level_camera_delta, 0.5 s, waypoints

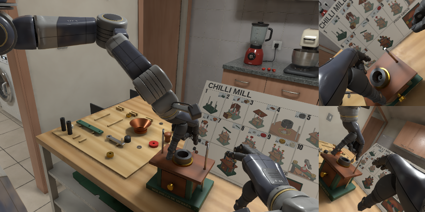R 184 358 416, -17 75 64, 1 -64 77, 96, tips 15 -12 123, 21 106 124, 4 106 125, -13 107 122, -28 104 102. L 82 369 553, 0 100 0, -72 0 -69, 70, tips 15 12 123, 15 -101 125, 7 -43 75, -10 -40 66, -22 -39 59. Base. Camera 1392, 1 40 92, 100 -3 0

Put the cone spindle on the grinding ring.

R500500500500500500500 L499435535491504493480t500483501i500511500m500500500r500500500l500500499 B500500500
